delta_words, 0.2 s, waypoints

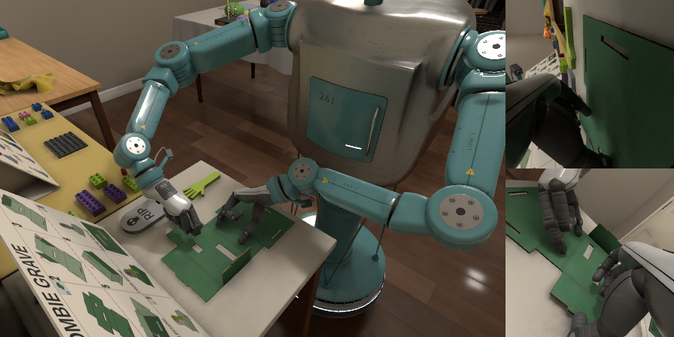R -164 567 475, 12 99 -11, 74 -16 -66, 32, tips 16 13 108, 16 77 108, 6 44 74. L -57 565 475, -51 66 -55, 75 3 -67, 41, tips 9 -7 124, 13 -82 125, 6 -44 73. Base. Camera 1337, -1 62 78, 100 1 0

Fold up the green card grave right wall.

R right 7 up 11 near 7 tipright 1 close 15t500506497i499501500m500500500 L right 4 down 15 near 4 tipright 2 open 1t505499500i503497501m500500499 B500500500
